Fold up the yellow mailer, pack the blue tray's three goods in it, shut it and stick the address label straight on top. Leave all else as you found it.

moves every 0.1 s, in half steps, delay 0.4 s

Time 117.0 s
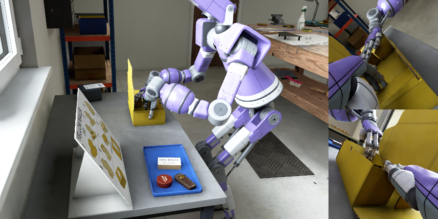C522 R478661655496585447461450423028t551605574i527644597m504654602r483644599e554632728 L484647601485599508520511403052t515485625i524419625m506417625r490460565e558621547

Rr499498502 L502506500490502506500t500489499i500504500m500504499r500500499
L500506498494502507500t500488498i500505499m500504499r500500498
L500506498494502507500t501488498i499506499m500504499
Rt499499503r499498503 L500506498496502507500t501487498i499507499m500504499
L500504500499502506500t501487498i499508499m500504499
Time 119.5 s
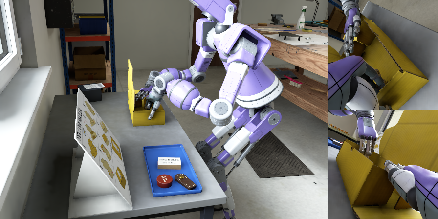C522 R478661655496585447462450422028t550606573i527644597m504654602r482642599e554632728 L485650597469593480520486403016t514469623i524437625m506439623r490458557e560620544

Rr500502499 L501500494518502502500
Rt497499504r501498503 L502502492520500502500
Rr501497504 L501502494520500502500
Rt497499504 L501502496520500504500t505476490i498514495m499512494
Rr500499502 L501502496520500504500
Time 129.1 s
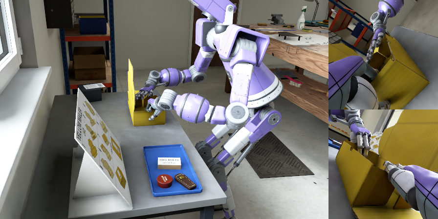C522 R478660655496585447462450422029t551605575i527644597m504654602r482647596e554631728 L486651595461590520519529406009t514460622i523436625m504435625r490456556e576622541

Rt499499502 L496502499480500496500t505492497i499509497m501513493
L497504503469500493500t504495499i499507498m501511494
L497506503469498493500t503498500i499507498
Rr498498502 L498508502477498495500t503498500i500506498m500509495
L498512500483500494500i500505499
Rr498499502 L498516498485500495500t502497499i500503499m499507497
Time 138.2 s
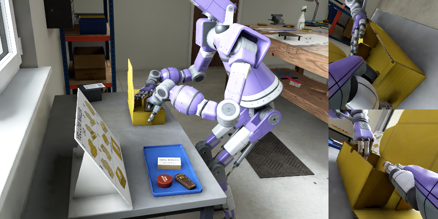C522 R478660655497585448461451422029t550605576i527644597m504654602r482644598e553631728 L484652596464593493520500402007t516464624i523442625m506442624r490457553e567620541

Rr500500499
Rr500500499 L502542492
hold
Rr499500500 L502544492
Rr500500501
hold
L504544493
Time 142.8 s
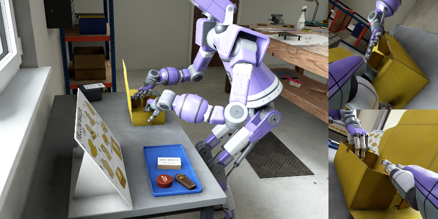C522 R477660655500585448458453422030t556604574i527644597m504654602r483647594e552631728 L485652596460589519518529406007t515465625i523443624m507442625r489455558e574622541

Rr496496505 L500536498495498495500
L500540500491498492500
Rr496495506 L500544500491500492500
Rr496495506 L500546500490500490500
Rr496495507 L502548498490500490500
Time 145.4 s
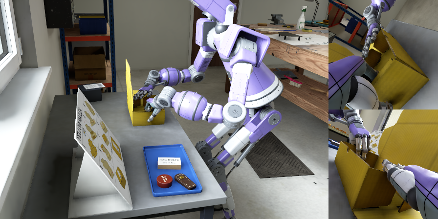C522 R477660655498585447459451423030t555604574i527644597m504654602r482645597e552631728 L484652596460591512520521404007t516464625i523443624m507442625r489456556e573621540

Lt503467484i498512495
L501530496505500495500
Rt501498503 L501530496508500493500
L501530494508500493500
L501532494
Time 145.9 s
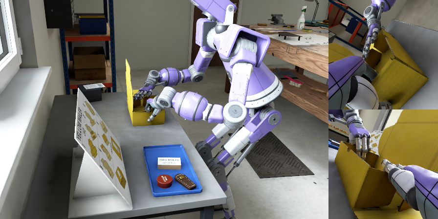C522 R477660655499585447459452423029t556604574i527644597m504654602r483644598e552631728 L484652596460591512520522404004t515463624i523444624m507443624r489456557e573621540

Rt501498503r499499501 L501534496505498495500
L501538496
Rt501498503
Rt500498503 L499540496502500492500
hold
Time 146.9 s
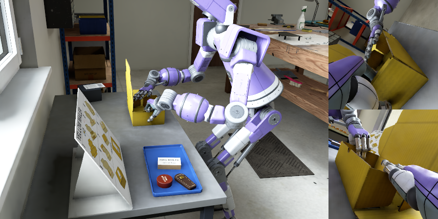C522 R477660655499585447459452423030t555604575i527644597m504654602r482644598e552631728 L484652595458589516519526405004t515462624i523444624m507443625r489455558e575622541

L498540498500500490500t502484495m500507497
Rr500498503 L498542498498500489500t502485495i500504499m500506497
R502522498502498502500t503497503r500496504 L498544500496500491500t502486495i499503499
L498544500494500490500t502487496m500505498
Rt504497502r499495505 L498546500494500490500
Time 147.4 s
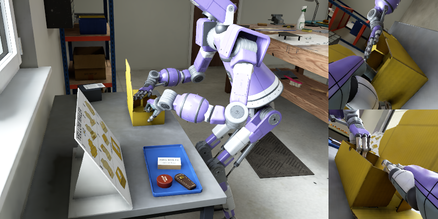C522 R476660654494585447463449422029t554604574i527644597m504654602r482646597e552632727 L484652595458589516519526405005t515463624i523443624m506442625r489454559e575622541

Rr498501498 L498546500492500488500t502488496i500503499
Rt505497502 L498548500490500488500
L500548500490500490500t501489497
Rr498501497 L500550500m499505498r500501499
Rt505497502r498501497 L500550500496500489500
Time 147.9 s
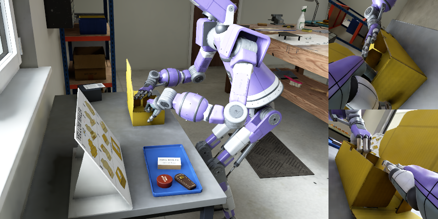C522 R476660654493584447464448422029t554604575i527644597m504654602r484642601e552632727 L484652595459590512519522404005t515462624i523443624m507442625r489455558e574621540

Rr498501497 Lr500501499
Rt505496502r498501496 L500550498
Rt505496503
R500520498t504496503r498498499 L500546498
R500516498r500501500 L502544498
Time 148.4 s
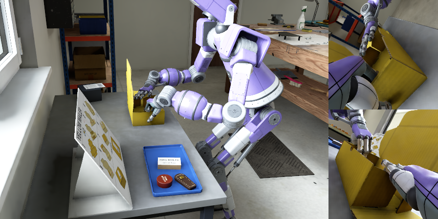C522 R476660654493584447464448422029t556604574i527644597m504654602r483644599e553632727 L484652596460591508520517403005t515463624i523443624m506442625r490455557e572621540

R500512498r501501501 L502538498
R500502500t503497504r502500501 L502532498
R497466505505496503500t503497503 L502524500
R491426514511492504500t503497502 L502520500
R479400530521484507500t499501500 L502516500
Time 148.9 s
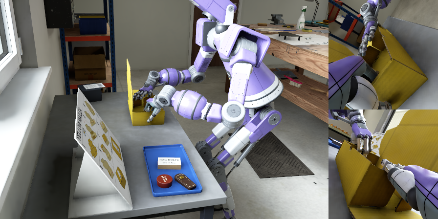C522 R476660654495585447463449422030t557604574i527644597m504654602r481646596e552632727 L484652596460592507520516403005t515463624i523443624m506442625r490456556e572621540

R474404544529478506500t497503498 L502512500
R471406551534474505500t496504498
R471408551534474505500
R474424544528478504500
R481446531520484502500
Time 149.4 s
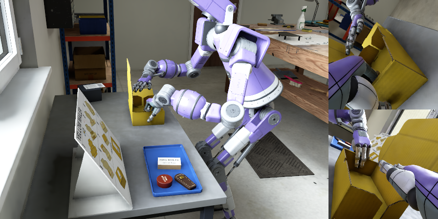C522 R474646659496590457471457414033t559601577i527644597m504654602r483645597e546626733 L484652596462592507520515403005t514463624i523443624m506442625r490456556e571621540

R490474516510492502500
R497492505504498501500
hold
hold
hold
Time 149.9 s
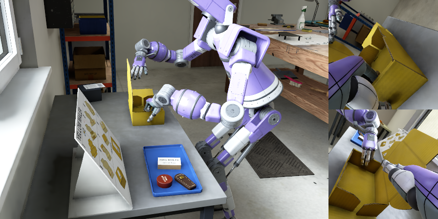C522 R468627671498598479489479403030t555604575i527644597m504654602r483645597e528611739 L484652596463593507520515403005t514463624i523443624m506442625r489456556e571620540

hold
R498504498
hold
R498504500
R498502500
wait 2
Rt503498501i500498502
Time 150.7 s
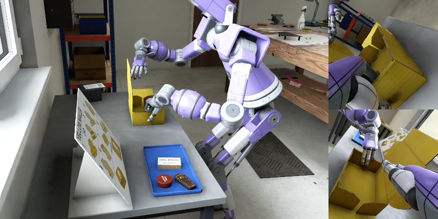C522 R468627671498598479490479403030t555604575i527644597m504654602r483645597e527610739 L484652596463593507520515403005t514463624i523443624m506442625r489456556e571620540

Rt519481511i499490510m501493506r500492508
Rt521452530i499482517m501482515r502452524
Rt500424544i498474520m502466520r505409505
Rt457410540i498475517m501466516r507409466
Rt445428522i499482510m501475509r506445447
Ri499489505m500485503r503485461
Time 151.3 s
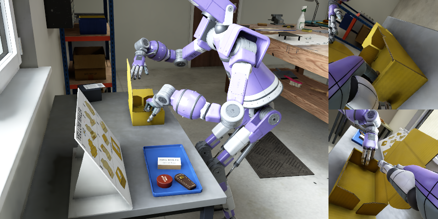C522 R468627671498598479490479403034t566595580i526638603m505650606r483640602e527610739 L484652596463593507520515403005t514463624i523443624m506442625r489456556e571620540

Rt481480497
Rt489492497
R499506494500498502500t493506500i500494501m500493500
R500512482497494503500t495513501i500489501m500488500
R502520464495490505500t498515501i500488500m500488500
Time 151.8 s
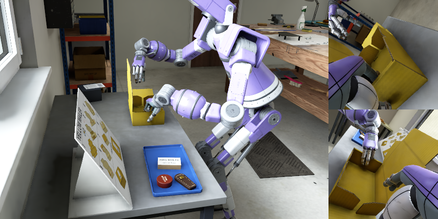C522 R468627671498598479490479403096t524493625i524608624m506609625r490541568e527610739 L484652596463593507520515403005t514463624i523443624m506442625r489456556e571620540

R501528447492488509500i500488500m500488500
R503534437491486512500i500490500m500489500
R504536435491484512500i500494500m500495500
R503538439492484510500t500500498i500496500m500495500
R502544443492488509500t500502500
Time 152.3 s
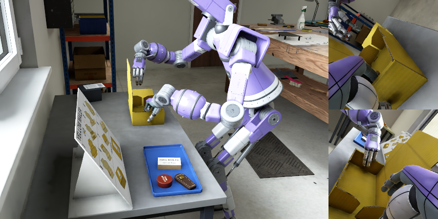C522 R468630666496597477495477403078t515501624i523593625m506595625r490541566e527612737 L484652596463593507520515403005t514463624i523443624m506442625r489456556e571620540

R502546453494492507500i500498500m500499500
R503542468t501510500i500495500m500496499r500500498
R502530482t500503500i500501500m501500500r500499500
R503518486t500505500i500498500m500497500r500500499
R503510486t500498500i500503500m500502501r500500501
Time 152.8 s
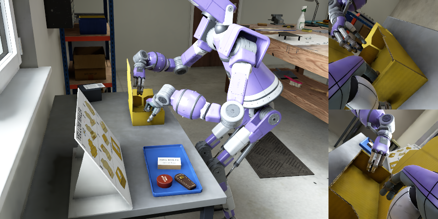C522 R469640650491595469509470405064t515506625i523585625m506585625r490541566e526619727 L484652596463593507520515403005t514463624i523443624m506442625r489456556e571620540

R503506486m500501500
R502502492
R500498500
R498488510
R496472518
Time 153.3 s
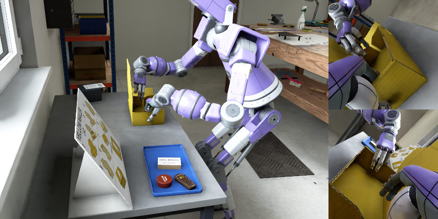C522 R469645645490594468511469405057t515511625i523583625m506583625r490540565e527623723 L484652596463593507520515403005t514463624i523443624m506442625r489456556e571620540

R494452529
R490434545
R490434565498502498500
R495452581499506496500
R499474592499510494500
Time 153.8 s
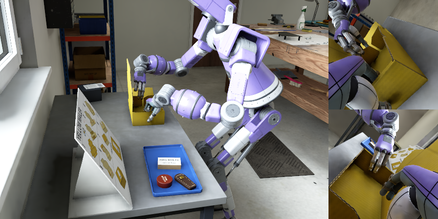C522 R469642647490594468511469405061t515509625i523585625m506585625r490540566e527622724 L484652596463593507520515403005t514463624i523443624m506442625r489456556e571621540

R501492598498514491500
R503502601498514491500
R503504599498514491500
R505502601498516491500
R505504601498516489500
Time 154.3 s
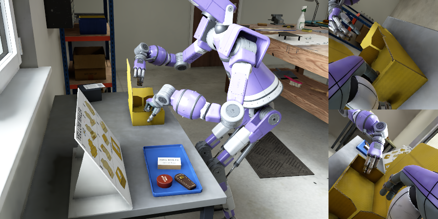C522 R468629666491594468505468405061t515509625i523585625m506585625r490540566e528615735 L484652596463593507520515403005t514463624i523443624m506442625r489456556e571621540

R503504589498514491500
R501502570499510494500 Lt503489496
R501502543501506496500
R500502518
hold
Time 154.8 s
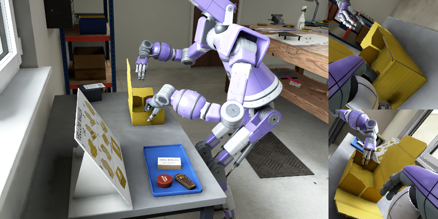C522 R470630690493594466491466406061t515509625i523585625m506585625r490540566e540609747 L484652596463593507520515403005t514463624i523443624m506442625r489456556e571621540

hold
R498520500
R498542498
R499572496
R500586492
R500578490
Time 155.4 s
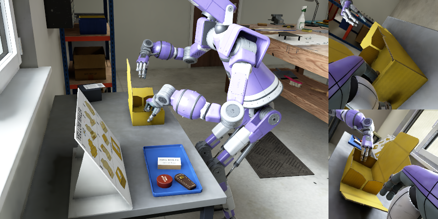C522 R470630700494594466485466407061t515509625i523585625m506585625r490540566e543607750 L484652596463592507520515403005t515463624i523443624m506442625r489456556e571621540

R500556490
R501524486498498502500
R501496478494496501500
R503476466490492500500
R503468456487486501500
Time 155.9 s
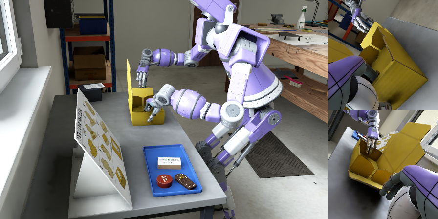C522 R470646698495594466485466407061t515509625i523585625m506585625r490540566e545614746 L484652596463592507520515403005t515463624i523443624m506442625r489456556e571621540

R502464451485482501500
R500460453485480501500m500501500
R500464451490478500500
R501470447496474501500
R501476441498476500500m500501501
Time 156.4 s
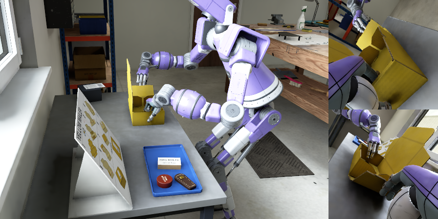C522 R471646692496591460490459409060t515509625i523585625m506584625r490540566e543616743 L484652596463592507520515403005t515463624i523443624m506442625r489456556e571621540

R503480441500480500500
R505484440500484500500
R507488438500488500500m500501500
R507494438500494500500
R509498439500498500500
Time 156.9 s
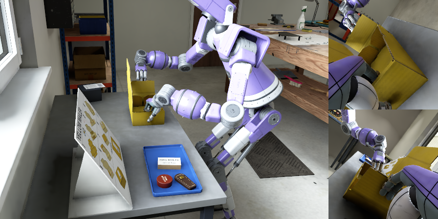C522 R471637680503588453507453412061t515509625i523585625m506585625r490540566e534617737 L484652596463593507520515403005t515463624i523443624m506442625r489456556e571621540

R511508439
R511516441
R509528447m500500499
R508538455
R505538466i501501500
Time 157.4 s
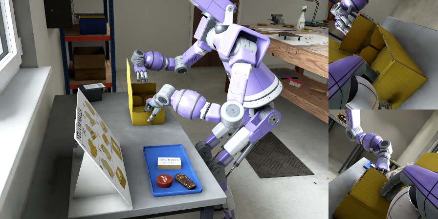C522 R473634664508588454516453413061t515509625i523585625m506585626r490540566e528619730 L484652596463592507520515403005t515463624i523443624m506442625r490456556e571621540

R503532476m500502501
R501520488
Rm500501501
Ri499500500
Lt501489497
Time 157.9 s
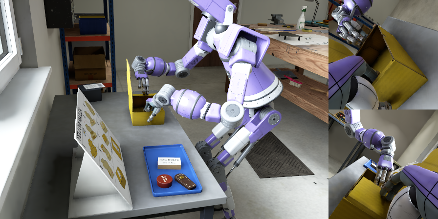C522 R476641650509588454516453413060t515509625i524585625m506584624r490540566e529624723 L484652596463592507520515403005t515463624i523443624m506442625r489456556e571621540

R498502500504500501500t500502500i500497500
R493506494515502507500t500504500i500495500
R488510487527504516500i500495500
R490516488535504520500t500504500i499500500
R496516489537504520500t500506499i499497500m500497499
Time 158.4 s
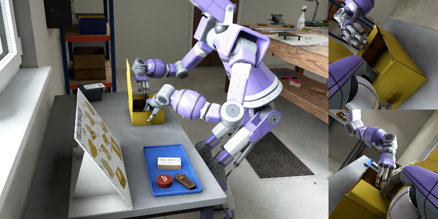C522 R476643649508588454516453413062t515509625i523585625m506586625r490540566e529625722 L484652596463592507520515403005t514463624i523443624m506442625r489456556e571621540

R502518492537504520500t499507499m500496499r500500498
R502518492535502518500i500495500m500496499
R501516494533502517500t499506500i500496500m500496500r500500498
R501514494528500514500t500507500i500496500m500496500r500500498
R503514497522500513500t500509499i500497500m500496500
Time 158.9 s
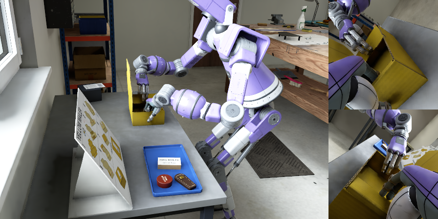C522 R474646647496597475518476405056t516513625i523582625m506585625r490540566e526622723 L484652596463593507520515403005t514463624i523443624m506442625r489456556e571621540

R503512497516500512500t500511499i500496500m500496500
R502510498510498512500t500512499i500496500m500496500r500501499
R502506498504498511500t501513498i500496499m500495499r500501498
R502508500502498509500t501515497i500495499m500495499
R502508498502498509500t501516497i500494499m500495499
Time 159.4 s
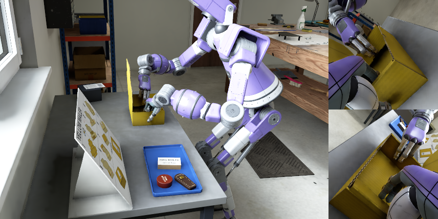C522 R474649648480598503518506402045t515517624i523575625m506578624r490540563e523620722 L484652596463593507520515403005t514463624i523443624m506442625r489456556e571621540

R502506498501498506500t501516497i500494499
R502506498499498506500t502517497i499493499m500497500r500500499
R500506498499498504500t502518496i499493499m500496499
R501506496501498504500t502519496i499493499
R501506496t502520495i499493499m500496499r500500499
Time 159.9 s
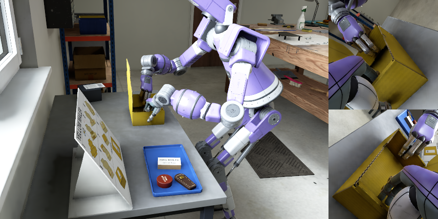C522 R474650648471596507518512402036t515521624i524572625m506572624r490541561e524620723 L484652596463593507520515403005t514463624i523443624m506442625r489456556e571621540

R503506497499498504500t502521495i499493499m500496500
R503508497497498503500t502522495i500493499m500496500
R503508497497498503500t503523494i500493499m500496500r499501499
Rt503524493i500493498m500497499
R501508496t503524493i499493498m500497499
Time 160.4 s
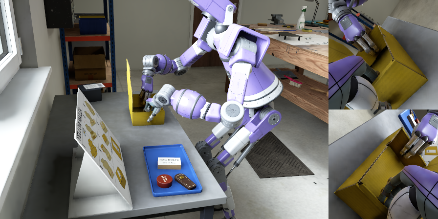C522 R474650649466594508518515403026t515525623i523566624m506566622r490541560e525620725 L484652596463593507520515403005t514463624i523443624m506442625r489456556e571621540

R501508496500500498500t503524492i499492498r500500499
R501508496502500498500t503525492m500497499
Rt504525491i499491497
Ri499490497m499495498r500500499
Rt504526490
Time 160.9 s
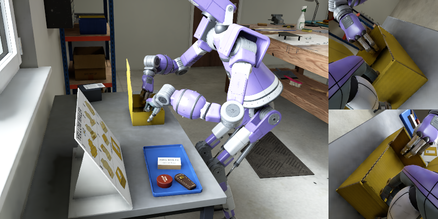C522 R474650650463593507518515403020t514528623i523564624m506562622r489542558e526620726 L484652596463593507520515403005t514463624i523443624m506442625r489456556e571621540

R501506494i498490496m500494497r500501499
Rt504527489i498489496r500501499
Rm500494497
Rt504527490
hold
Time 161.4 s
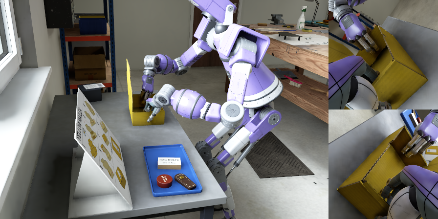C522 R474650650463592509517516403018t514530623i524564624m505562622r490542557e526620726 L484652596463593507520515403005t514463624i523443624m506442625r489456556e571621540

R501506494498498498500
R501506496491498496500
R500506498485498495500
R500506502481498494500
R500506502478498495500
R499508504478498495500t504525490m500494497
